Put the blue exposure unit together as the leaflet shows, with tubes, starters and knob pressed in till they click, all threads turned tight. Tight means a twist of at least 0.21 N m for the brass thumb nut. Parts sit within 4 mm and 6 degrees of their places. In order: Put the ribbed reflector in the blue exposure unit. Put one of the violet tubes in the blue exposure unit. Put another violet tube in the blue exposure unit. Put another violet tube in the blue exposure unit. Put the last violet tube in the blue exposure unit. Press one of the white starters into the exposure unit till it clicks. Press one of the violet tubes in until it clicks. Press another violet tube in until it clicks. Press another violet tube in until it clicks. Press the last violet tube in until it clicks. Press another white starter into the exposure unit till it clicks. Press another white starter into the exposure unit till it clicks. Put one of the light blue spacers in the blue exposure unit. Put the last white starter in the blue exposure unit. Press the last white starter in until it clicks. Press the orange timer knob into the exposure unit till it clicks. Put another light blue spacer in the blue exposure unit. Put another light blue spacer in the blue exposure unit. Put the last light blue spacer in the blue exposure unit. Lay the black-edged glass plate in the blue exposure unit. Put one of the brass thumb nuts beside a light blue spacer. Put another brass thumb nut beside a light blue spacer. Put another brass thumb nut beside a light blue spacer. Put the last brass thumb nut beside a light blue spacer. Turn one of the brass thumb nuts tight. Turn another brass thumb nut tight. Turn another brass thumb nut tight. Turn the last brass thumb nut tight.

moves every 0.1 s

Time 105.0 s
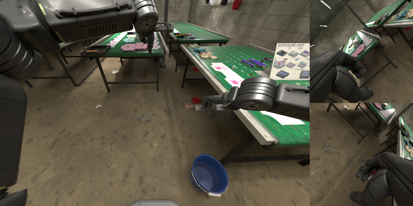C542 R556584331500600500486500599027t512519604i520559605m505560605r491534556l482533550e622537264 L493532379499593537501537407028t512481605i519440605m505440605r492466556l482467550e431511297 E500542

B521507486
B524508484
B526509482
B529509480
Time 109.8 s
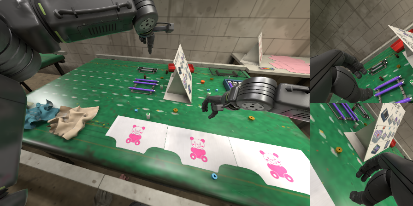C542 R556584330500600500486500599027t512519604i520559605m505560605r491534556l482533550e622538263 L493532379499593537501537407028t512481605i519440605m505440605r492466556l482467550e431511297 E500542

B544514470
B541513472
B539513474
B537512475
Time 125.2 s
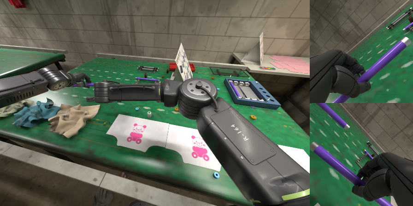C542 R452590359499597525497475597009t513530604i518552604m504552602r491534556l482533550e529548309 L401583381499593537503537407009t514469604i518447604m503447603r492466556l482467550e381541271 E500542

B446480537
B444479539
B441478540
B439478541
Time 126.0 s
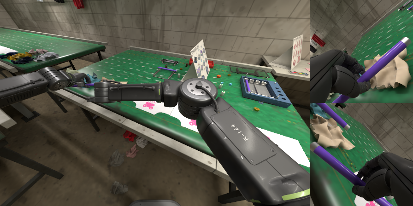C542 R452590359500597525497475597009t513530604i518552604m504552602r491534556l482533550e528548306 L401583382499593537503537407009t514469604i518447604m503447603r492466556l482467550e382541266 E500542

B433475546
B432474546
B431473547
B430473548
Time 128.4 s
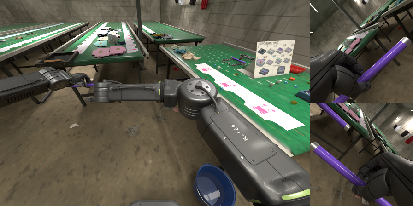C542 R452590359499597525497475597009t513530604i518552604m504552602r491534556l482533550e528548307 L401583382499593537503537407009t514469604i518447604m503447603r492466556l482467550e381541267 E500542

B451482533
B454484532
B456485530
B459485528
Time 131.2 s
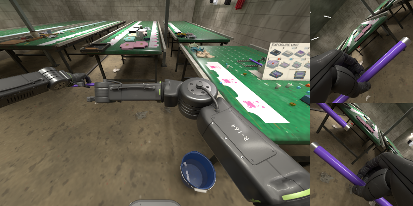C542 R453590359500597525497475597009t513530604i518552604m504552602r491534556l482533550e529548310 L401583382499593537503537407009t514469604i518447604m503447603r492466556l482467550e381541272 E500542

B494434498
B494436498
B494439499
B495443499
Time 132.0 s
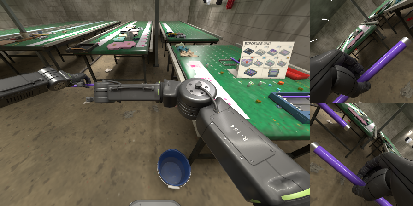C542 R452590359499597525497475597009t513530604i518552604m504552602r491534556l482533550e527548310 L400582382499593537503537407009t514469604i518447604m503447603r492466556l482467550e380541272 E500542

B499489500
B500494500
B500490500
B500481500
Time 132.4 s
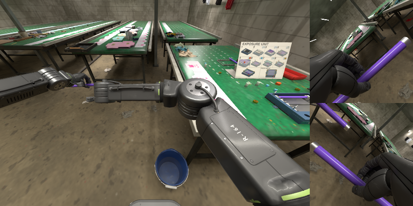C542 R452590359500597525497475597009t513530604i518552604m504552602r491534556l482533550e529548309 L401583382500593537503537407009t514469604i518447604m503447603r492466556l482467550e382541272 E500542

B500470500
B500460500
B500452500
B500446500
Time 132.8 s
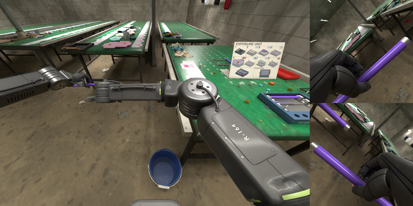C542 R453590359499597525497475597009t513530604i518552604m504552602r491534556l482533550e529547310 L402582382499593537502537407009t514469604i518447604m503447603r492466556l482467550e381541272 E500542

B500441500
B500437500
B500434499
B500433499
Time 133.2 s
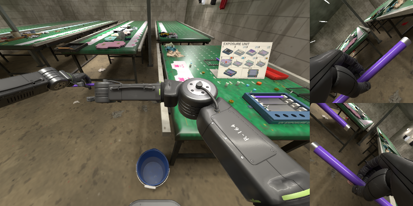C542 R452590359499597525497475597009t513530604i518552604m504552602r491534556l482533550e529548310 L401583382499593537503537407009t514469604i518447604m503447603r492466556l482467550e381541272 E500542

B500433500
B500435500
B500439500
B500444500
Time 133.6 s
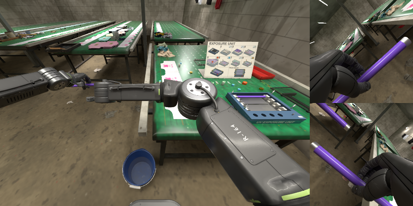C542 R452590359499597525497475597009t513530604i518552604m504552602r491534556l482533550e531548310 L401582382499593537503537407009t514469604i518447604m503447603r492466556l482467550e384541272 E500542

B500450500
B500458500
B500467500
B500476500
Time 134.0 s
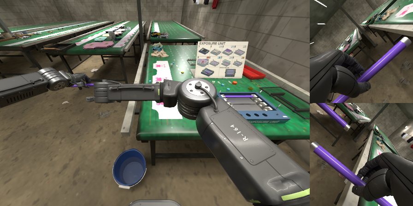C542 R452590359499597525497475597009t513530604i518552604m504552602r491534556l482533550e527548309 L400582382499593537503537407009t514469604i518447604m503447603r492466556l482467550e380541272 E500542

B500486500
B501494499
B504494495
B510486489
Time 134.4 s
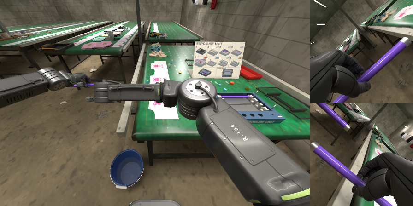C542 R452590359500597525497475597009t513530604i518552604m504552602r491534556l482533550e529548310 L401583382499593538503538407009t514469604i518447604m503447603r492466556l482467550e382541272 E500542

B516476482
B521467476
B526460470
B530454465
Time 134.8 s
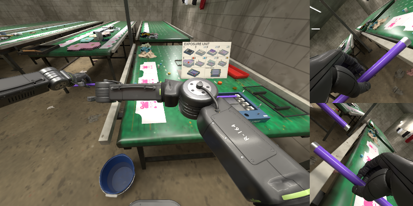C542 R453590360499597525497475597009t513530604i518552604m504552602r491534556l482533550e529548310 L402583382499593537502537407009t514469604i518447604m503447603r492466556l482467550e382541272 E500542

B533450462
B534447460
B535445458
B535445458
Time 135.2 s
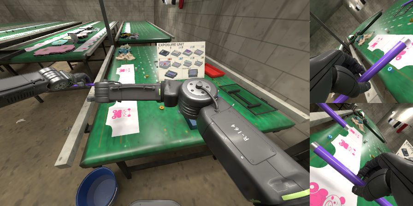C542 R453590359500597525497475597009t513530604i518552604m504552602r491534556l482533550e529548309 L401583382499593537503537407009t514469604i518447604m503447603r492466556l482467550e381541272 E500542

B534446460
B532450462
B529455466
B525462470
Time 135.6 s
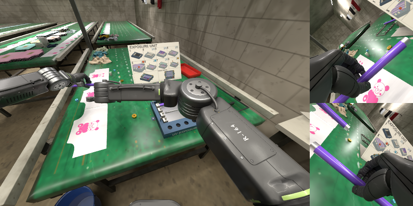C542 R452590359499597525497475597009t513530604i518552604m504552602r491534556l482533550e527547309 L401583381499593537503537407009t514469604i518447604m503447603r492466556l482467550e380541271 E500542

B521469476
B516477482
B509486490
hold
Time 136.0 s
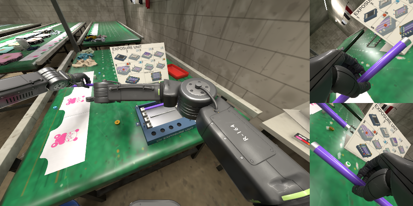C542 R452590359499597525497475597009t513530604i518552604m504552602r491534556l482533550e527547309 L400583381499593537503537407009t514469604i518447604m503447603r492466556l482467550e380541270 E500542

hold
hold
hold
hold
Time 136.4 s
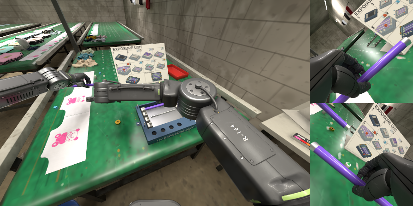C542 R452590359500597525497475597009t513530604i518552604m504552602r491534556l482533550e529548310 L401583382499593538503538407009t514469604i518447604m503447603r492466556l482467550e381541272 E500542

hold
hold
hold
hold
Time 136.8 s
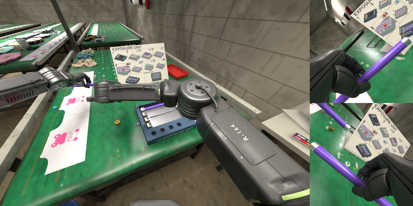C542 R452590359499597525497475597009t513530604i518552604m504552602r491534556l482533550e528548310 L401583382499593537503537407009t514469604i518447604m503447603r492466556l482467550e381541272 E500542

hold
R503498499 L504499498
R512491498500499500500 L517499496498498500500
R524484497500498500500e526485505 L533499493495497499500
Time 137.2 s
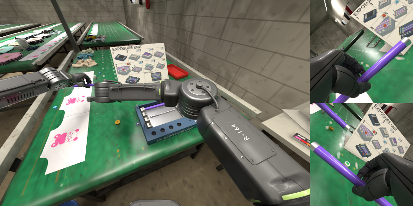C542 R453590359499597525497475597009t513530604i518552604m504552602r491534556l482533550e529547310 L402583381499593537503537407009t514469604i518447604m503447603r492466556l482467550e381541272 E500542

R546484495501496500500e549478508 L554499489492495498500
R564490494501494500500e566469505 L569500486490494498500
R576495493501493500500e578473501 L577501484488493498500
R581498492500493500500e583481495 L579501484488493498500
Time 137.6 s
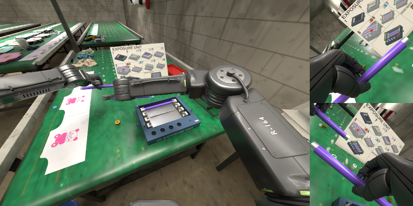C542 R471585358498596527491473596009t513530604i518552604m504552602r491534556l482533550e549538312 L423583377499596527510527404009t514469604i518447604m503447603r492466556l482467550e386537279 E500542

R582498491500493500500e585489488 L579501484488493498500
R582498491500493500500e585496481 L578501483488493498500
R581498491500493500500e585500473 L579501483488493498500
R581499491500492500500e582504465 L579501483487493498500
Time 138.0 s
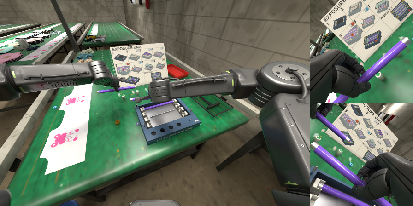C542 R498585356495596528483472594009t513530604i518552604m504552602r491534556l482533550e578536307 L449584372500599513519513403009t514469604i518447604m503447603r492466556l482467550e399530291 E500542

R581499491501492500500e579507457 L579501484487493497500
R582498492501492500500e575510449 L579501484488493497500e564485529
R581498492501493500500e569513443 L579501483488493497500e569484524
R581498492501493500500e562515438 L578502483488493498500e575482518
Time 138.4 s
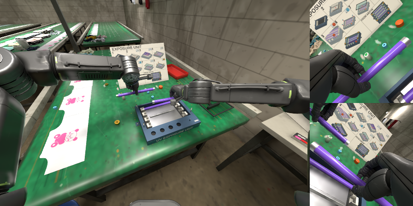C542 R525584354492596528474471592009t513530604i518552604m504552602r491534556l482533550e605538291 L476585367503600498528497404009t514469604i518447604m503447603r492466556l482467550e420525301 E500542

R580498492501493500500e553516435 L578503484488492498500e576491515
R577499492501493500500e544517435 L575507484489493498500e572503513
R567498493501494500500 L562522486491494498500e559516512
R553498494501495500500 L546537489494496498500e544524511
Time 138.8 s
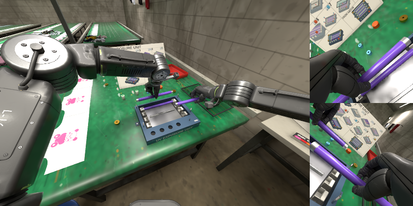C542 R551584352489595529467469589009t513530604i518552604m504552602r491534556l482533550e621544269 L501588362505599485536484408009t514469604i518447604m503447603r492466556l482467550e443524307 E500542

R532498496 L526545494e527527510
L511543497e515524508
L502529499
L499514499
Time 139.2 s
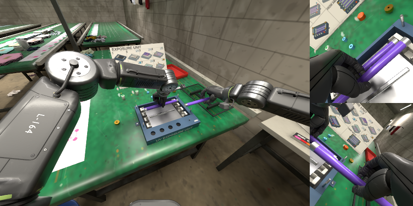C542 R560584351488595529465469588009t513530604i518552604m504552602r491534556l482533550e624546262 L508602360507598482537481409009t514469604i518447604m503447603r492466556l482467550e451532309 E500542

hold
hold
hold
hold
hold
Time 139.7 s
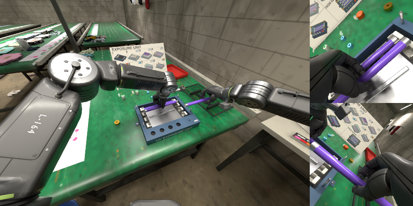C542 R560584351488595529465469588009t513530604i518552604m504552602r491534556l482533550e624546262 L508603360507598482537481409009t514469604i518447604m503447603r492466556l482467550e451532309 E500542

hold
R497499499 L497499499
hold
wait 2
R499499498
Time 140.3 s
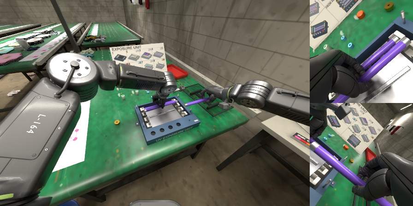C542 R559584351488595529465469588009t513530604i518552604m504552602r491534556l482533550e624546263 L508603360507598483537481409009t514469604i518447604m503447603r492466556l482467550e450532309 E500542

hold
hold
R499499500 L499500498
R499499500500499500500
hold
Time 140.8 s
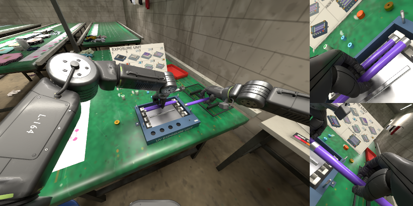C542 R559584351488595529464469588009t513530604i518552604m504552602r491534556l482533550e624546263 L508603360507598483537481409009t514469604i518447604m503447603r492466556l482467550e450532310 E500542

hold
hold
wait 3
L499500498500502499500
L499502497501505497500
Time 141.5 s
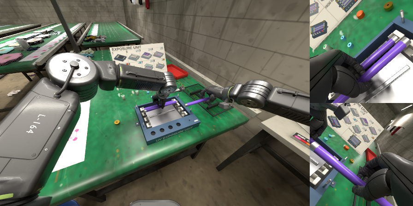C542 R559584351488595529464469588009t513530604i518552604m504552602r491534556l482533550e624546263 L508603360507598482536481409009t514469604i518447604m503447603r492466556l482467550e450532310 E500542

L499504497501506497500
L499505498
L499506499500502499500
L500506499500501499500
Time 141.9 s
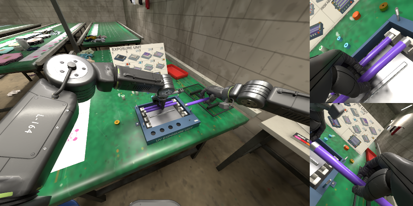C542 R559584351488595529464469588009t513530604i518552604m504552602r491534556l482533550e624546263 L508606360509598483531481407009t514469604i518447604m503447603r492466556l482467550e448533310 E500542

L500507499
L499507498
L499507499
L499506499
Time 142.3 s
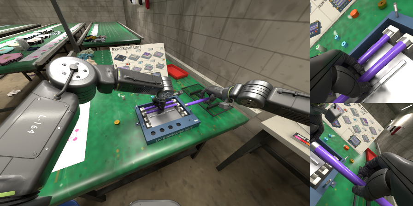C542 R559584351488595529464469588009t513530604i518552604m504552602r491534556l482533550e624546263 L508608360509598483531481407009t514469604i518447604m503447603r492466556l482467550e448534310 E500542

L499506499
L499505499
hold
L499500499
